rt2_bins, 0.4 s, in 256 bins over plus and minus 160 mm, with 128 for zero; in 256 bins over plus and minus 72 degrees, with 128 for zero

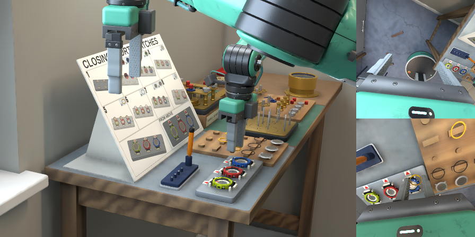R 471 -215 56, 0 0 -100, -38 -92 0, 29. L 629 217 309, 0 0 -100, 0 -100 0, 110. Base. Camera 373 1141 545, 17 -94 -30, -98 -19 4

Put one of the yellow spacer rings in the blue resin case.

0 114 146 122 128 128 128 194 128 128 128 128 128 128 0 128 128 128
